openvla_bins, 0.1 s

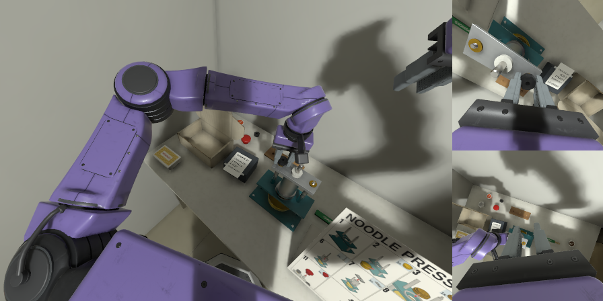R 336 -123 303, 11 15 98, 98 17 -14, 28. L 181 30 540, 0 61 79, -96 -24 18, 29. Base. Camera 693, 0 -62 -79

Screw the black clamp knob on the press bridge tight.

128 128 128 128 128 128 75 128 128 128 128 141 144 0 128 128 128
